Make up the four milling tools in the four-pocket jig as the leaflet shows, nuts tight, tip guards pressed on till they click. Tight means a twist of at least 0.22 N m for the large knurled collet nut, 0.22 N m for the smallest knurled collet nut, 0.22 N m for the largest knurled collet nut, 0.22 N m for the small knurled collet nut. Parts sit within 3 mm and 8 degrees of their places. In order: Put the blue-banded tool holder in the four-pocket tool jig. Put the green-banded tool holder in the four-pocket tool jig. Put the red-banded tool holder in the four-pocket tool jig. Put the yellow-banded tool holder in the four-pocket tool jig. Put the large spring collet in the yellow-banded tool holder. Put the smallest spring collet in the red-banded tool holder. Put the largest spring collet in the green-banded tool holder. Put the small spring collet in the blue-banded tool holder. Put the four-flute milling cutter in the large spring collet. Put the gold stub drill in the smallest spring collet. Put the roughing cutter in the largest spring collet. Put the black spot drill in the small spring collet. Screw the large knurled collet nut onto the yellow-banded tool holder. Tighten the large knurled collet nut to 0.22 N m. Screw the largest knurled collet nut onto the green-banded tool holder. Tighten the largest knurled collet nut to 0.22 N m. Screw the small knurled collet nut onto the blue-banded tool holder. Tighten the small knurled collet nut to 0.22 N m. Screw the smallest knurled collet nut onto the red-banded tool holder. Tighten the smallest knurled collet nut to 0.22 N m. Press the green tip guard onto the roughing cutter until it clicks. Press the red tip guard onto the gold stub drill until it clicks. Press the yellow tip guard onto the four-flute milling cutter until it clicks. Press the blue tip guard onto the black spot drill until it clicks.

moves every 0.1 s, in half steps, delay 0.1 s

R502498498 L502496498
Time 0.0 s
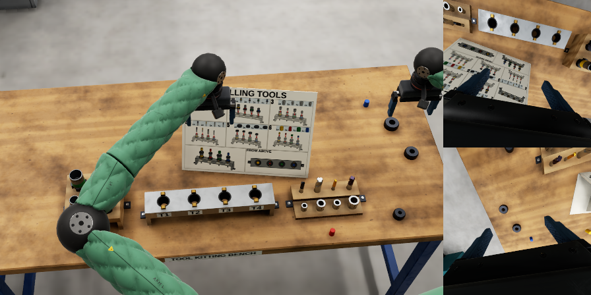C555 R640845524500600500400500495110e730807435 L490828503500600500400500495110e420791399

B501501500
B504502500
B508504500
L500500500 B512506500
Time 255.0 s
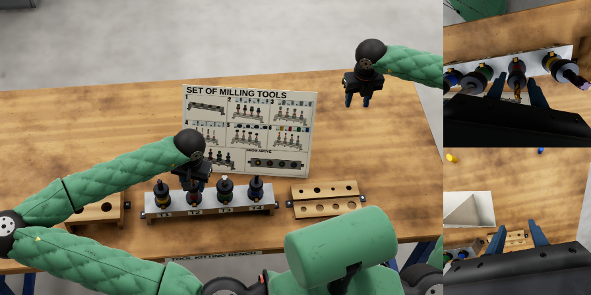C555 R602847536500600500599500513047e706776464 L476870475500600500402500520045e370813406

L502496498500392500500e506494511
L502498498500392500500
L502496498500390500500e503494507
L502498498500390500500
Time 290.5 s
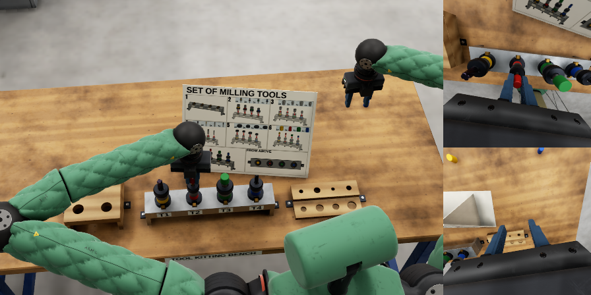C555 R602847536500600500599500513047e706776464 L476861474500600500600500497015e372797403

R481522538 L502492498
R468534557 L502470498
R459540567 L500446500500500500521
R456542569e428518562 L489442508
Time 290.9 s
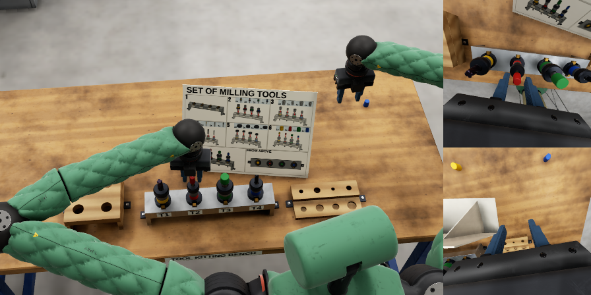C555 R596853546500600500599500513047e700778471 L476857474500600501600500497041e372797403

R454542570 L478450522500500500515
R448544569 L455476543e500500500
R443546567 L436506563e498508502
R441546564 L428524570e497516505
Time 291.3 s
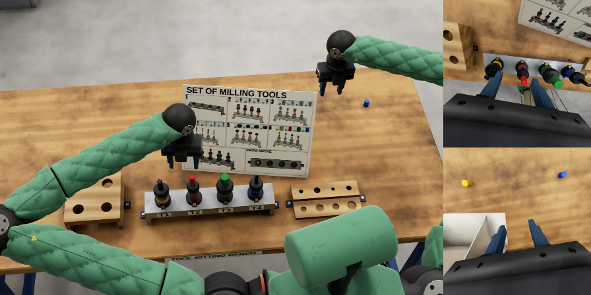C555 R585863561500600500599500513047e685782483 L469850482500600500600500497059e372796401

R440546558 L428532570e500518512
R435544553 L428534570e501516516
R430542548 L428532570e504510520
R424544539 L428534570e507504525
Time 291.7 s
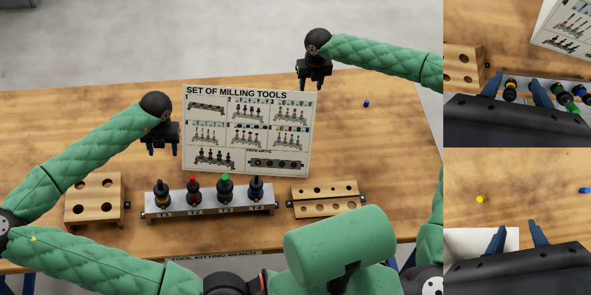C555 R571874574500600500599500513047e669788494 L452857498501600500600499497059e371800401

R420546531 L428534570
R420544527 L428534570
R423548524 L430534570
R437552520 L435530565e510518543
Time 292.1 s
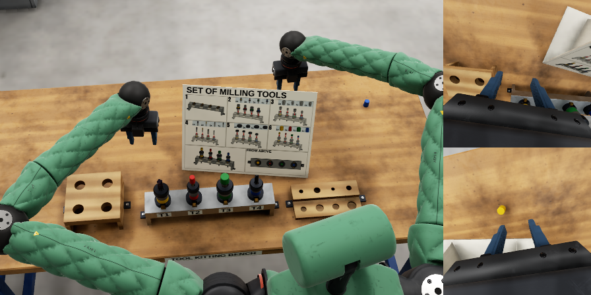C555 R553884582500600500599500513047e650796502 L435865514501600500600499497059e371802404

R454552513 L442528558
R475544507 L457520543
R490530502 L473510529
R500514498 L490502512
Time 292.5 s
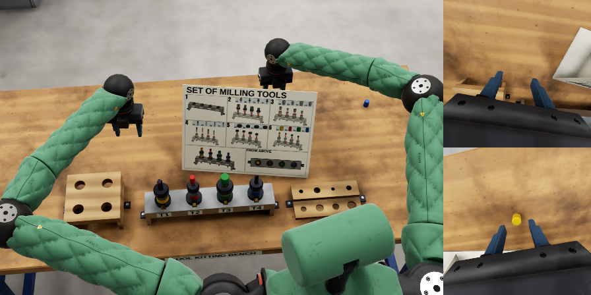C555 R544896585500600500599500513047e639804506 L423871526501600500600499497059e372805409

hold
L502496498
hold
R500500498
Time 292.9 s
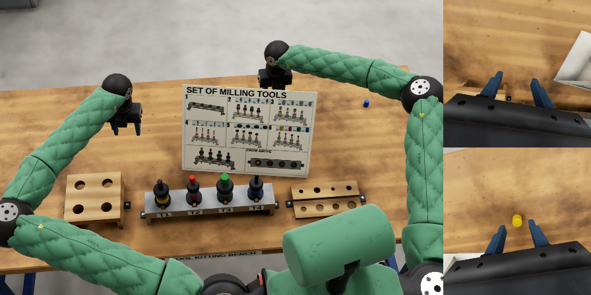C555 R544897585500600500599500513047e638805506 L422872527500600500600500497059e373805410

R502514498
R502526498
R504530497
R504530497
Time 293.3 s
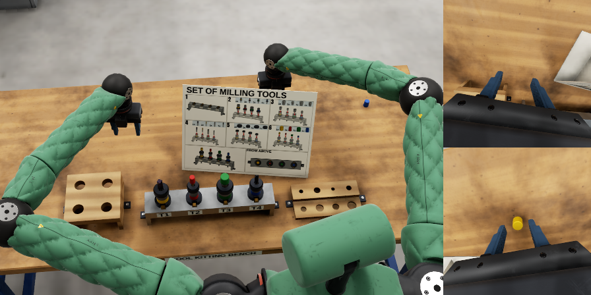C555 R543901585500600500599500513047e638807506 L422872527500600500600500497059e373805410

R502522498
R500514498
R502506498
hold
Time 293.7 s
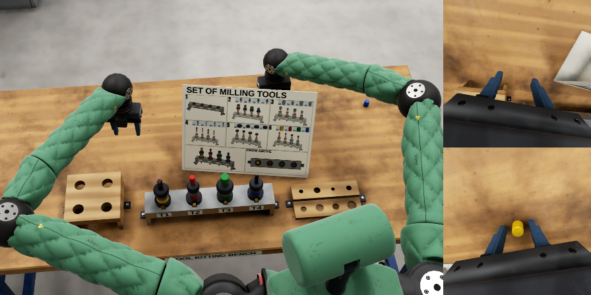C555 R543906585500600500599500513047e637810507 L422872527500600500600500497059e373805410

R504496497500500500460
R502496498500500500460
R502498500500500500460
hold
R502496498500500500474
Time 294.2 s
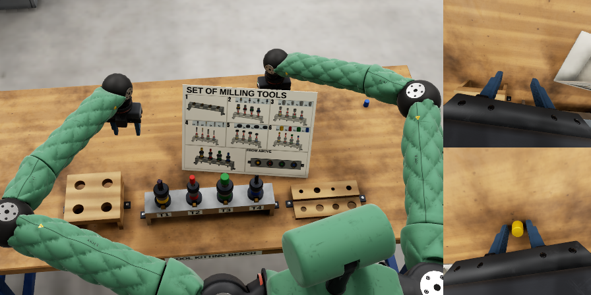C555 R543906585500600500599500513026e637811507 L422872527500600500600500497059e373805410

hold
R502492498
R499470496
R494444491e482480499
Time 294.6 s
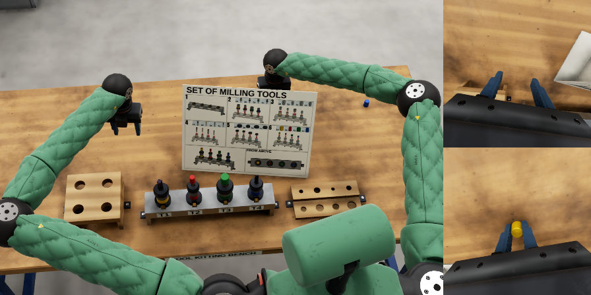C555 R543906585500600500599500513021e637810507 L422872527500600500600500497059e373805410

R480420479
R465408466
R458406461
R458406461
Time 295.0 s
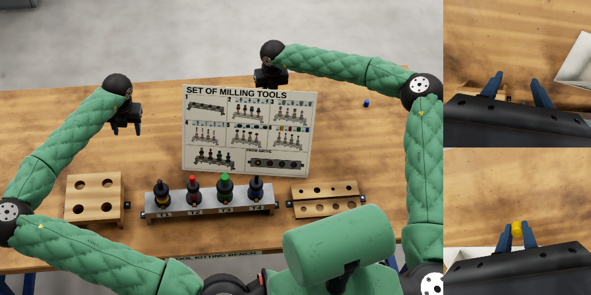C555 R539891581500600500599500513021e637800505 L422872527500600500600500497059e373805410

R458406459 L502496500
R456404459
R455406457e460458491
R455406455
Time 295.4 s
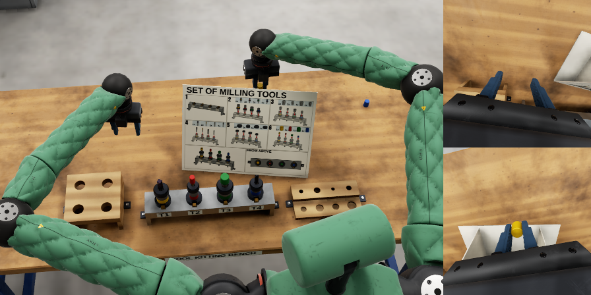C555 R529870572500600500599500513021e634789503 L422872527500600500600500497059e373805410

R455408457
R455410455
R452414452
R451416446
